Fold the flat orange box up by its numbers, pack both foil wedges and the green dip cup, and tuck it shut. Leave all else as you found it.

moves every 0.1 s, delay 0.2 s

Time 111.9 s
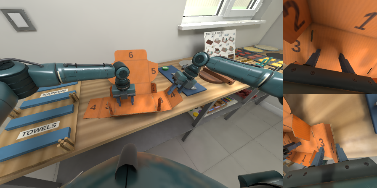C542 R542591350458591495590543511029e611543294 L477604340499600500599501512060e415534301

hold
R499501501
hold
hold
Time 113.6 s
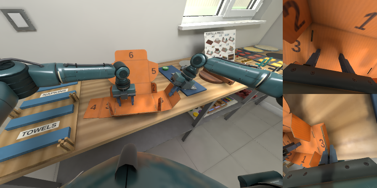C542 R540592350457590495590543511002e611544295 L477604340499600501599501512060e415534301

R488476500501499487500
R481472500502500485500
R477476499502500484500
R473481499502499483500
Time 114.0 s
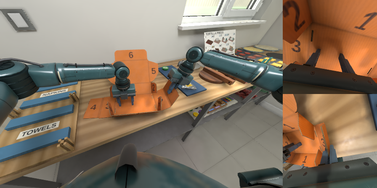C542 R536584349471596497595529512002e606539300 L477604340499600501599501512060e415534301

R471485498502499484500e462478523
R471491498502499487500
R473496498502499490500
R483502499501499495500
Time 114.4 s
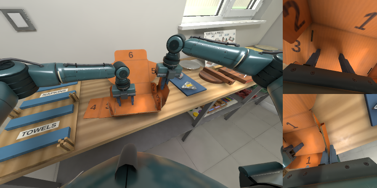C542 R524577348494600499599506512002e591530310 L477604341499600501599501513060e415534301

R493506501
R499507501
hold
hold
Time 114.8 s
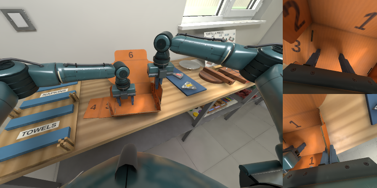C542 R520576347500600500599500513002e585529312 L477604341499600501599501513060e415534301

L497492498499502498540
L494471497499505498540e489484494
L491446500500510498540e487472491
L488438502501516499538e490470491
L485452503500528500500
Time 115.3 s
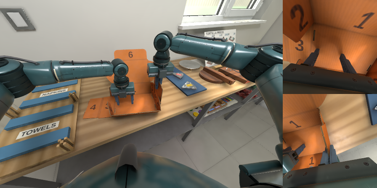C542 R520576347500600500599500513002e585529311 L475596339500600500600500508076e412528299

L481470504500539500500
L479483506500547500500
L479490507500550500500e490500495
L480497511496550498500e496504499
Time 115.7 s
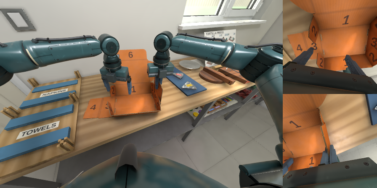C542 R520576347500600500599500513002e585529312 L468577341501600500593499463110e407523296

L481502515492549496500e503511504
L482510521489548495500e515516511
L484515524489546495500e526516516
L490512517492530497500e522509511
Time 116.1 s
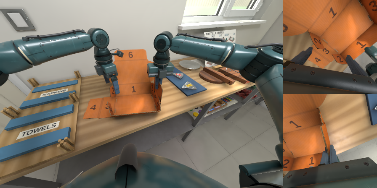C542 R520576347500600500599500513002e585529312 L460576346503599490545490411110e408527297

L497505507497512499500
hold
L500501501
L500503501500500500500
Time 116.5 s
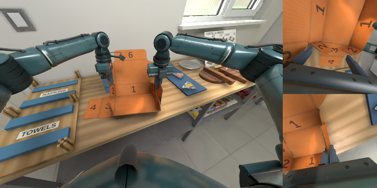C542 R520576347500600500599500513002e585529312 L456580351502598479510479403110e414529300

L499511504493500499500
L499519506486500499500
L501516497492500500500
L503505485504500501500
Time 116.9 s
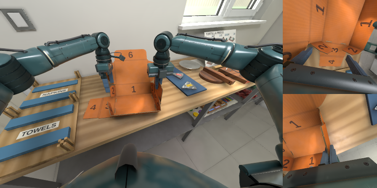C542 R520576347500600500599500513002e585529312 L456582352503596473510473404110e420532303

L503501476509500501500
L504502471506500500500
L504503467e473498487
L505506461e477499488
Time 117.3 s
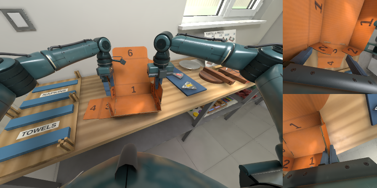C542 R520576347500600500599500513002e585529312 L457584346502597478511478403110e409532298

L505510460498500500500e480502489
L503513473505500501500e483503490
R500507501500501501505 L501515488510500501482e484503490
L500513499506501501500e495503497
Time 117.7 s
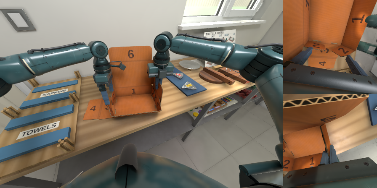C542 R520577347500600500599500514003e585529312 L459585333502599483511483402110e399531293

L499514507501501500473e502505502
L499515511
L498516512502500501483
L498518513505500501500
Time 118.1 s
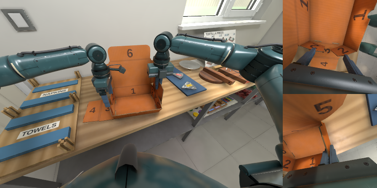C542 R520576347500600500599500514003e585529312 L459586334501600491511491401078e399531293

L497518512506500501492
L497520508503499501500
L497519504501498500492
L497519503
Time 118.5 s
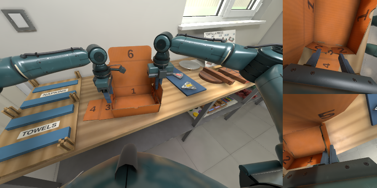C542 R520577348499600501599501513003e585529312 L458587338500600499510499401056e398531293

L497515502498499500513
hold
L498515502497499500500
hold
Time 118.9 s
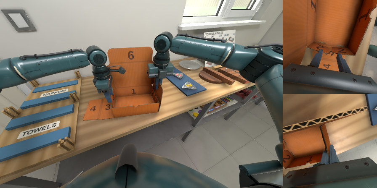C542 R520577348499600501599501513002e585529312 L458587338501600500511500401053e398531293

hold
L498518502
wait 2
R501503502499501500528
R505497503499500502540
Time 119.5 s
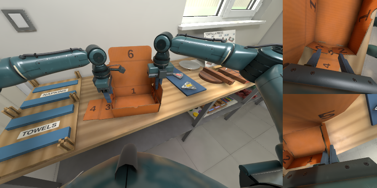C542 R520577348499600501599501513002e585529312 L458587338501600500512499401057e398531293

R515483506498498512539
R527472509496497522500
R546477512496498522500
R559490513496499518500
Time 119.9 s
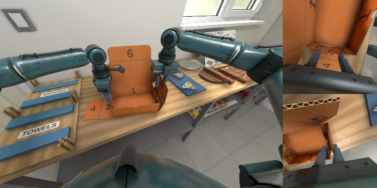C542 R526569349484599498597516516034e595530308 L458587338501600500512499401057e398531293

R562509512496500516500e541515467
R555521510496500516500
R533518507498500510500
R511508504499500504500
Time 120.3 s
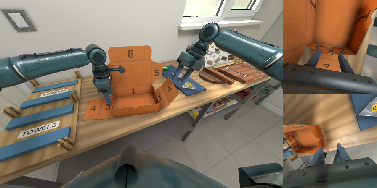C542 R551570353459591494590542515046e611536295 L458587338501600500512499401057e398531293

hold
hold
R499502503
hold
R496504503
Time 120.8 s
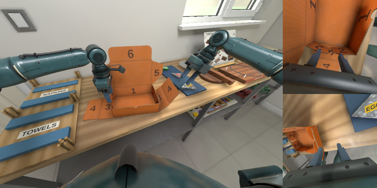C542 R554572354455589493588545515046e613538293 L458587338501600499512499401057e398531293

R491507502499500502500
R488515501499499504500
R490524501499499504500
R488522501
R482510499500501499500
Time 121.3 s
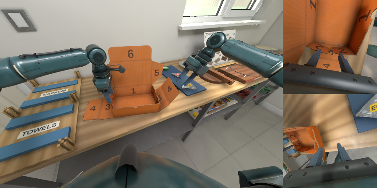C542 R550575353452588492586548515046e613540294 L458587338501600500512499401057e398531293

R475501498500500497500
R473499498500500497500
R473500498500500497506
R474499498501500497500e489494511
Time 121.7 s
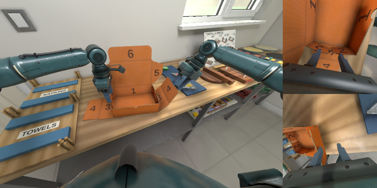C542 R542579352454588492587547515046e610541297 L458587338501600500512499401057e398531293

R472500498500500497508e487494512
R468502498e486497512
R467505497500500499500e484499513
R468508497e484500512
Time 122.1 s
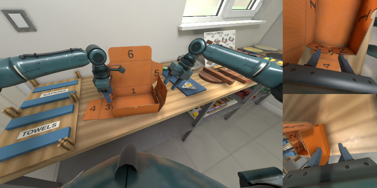C542 R531578350457590493589543515055e604539302 L458587338501600499512499401057e398531293

R472512498501500495500
R477516499501500490500
R481517499505500487500 L499518502498500500500
R488519500511502485500
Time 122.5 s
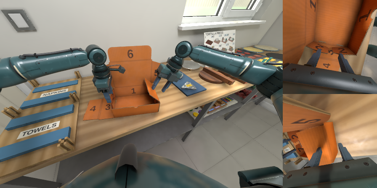C542 R518581348462592495591538515054e596539307 L458587338501600499512499401057e398531293

R494518502516503484496
R497516504519502484500
R499513506520501485487
R502512507521500488500
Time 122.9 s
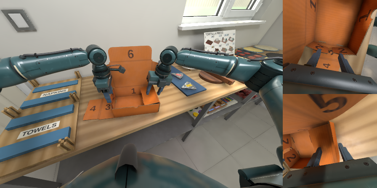C542 R514588348483598513598514517051e590535311 L458587338501600499512499401057e398531293

R503513507519500492496e495498502
R502518507516500497495e501504500
R500520505512499501493e503508499
R501521504507499503497
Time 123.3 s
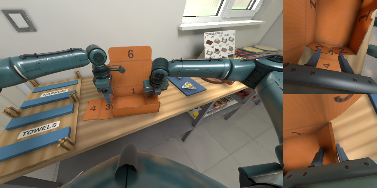C542 R514592350498591541598494517037e588534312 L458587338501600499512499401057e398531293

R499518502502499502497
R501511502
R502506503499500500490
R504506503499500501490
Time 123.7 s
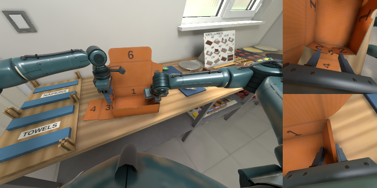C542 R515598350495586551598495517032e590538311 L458588338500600499512499401057e398532293

R505505503499500500490
R506503503499500499490
R505501503499500498490
R504499503499501497491
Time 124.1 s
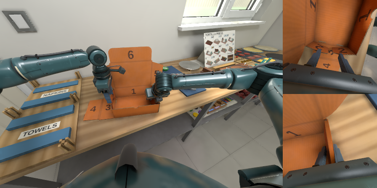C542 R516598351492586550598499517020e593539309 L458588338501600499512499401057e398532293

R502499502
R500500502500500497497
hold
hold
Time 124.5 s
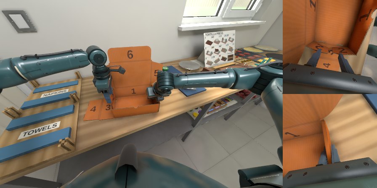C542 R517597351493586550599498516009e593538309 L458588338500600499512499401057e398532293

hold
R500511502
R500520502
R499524501
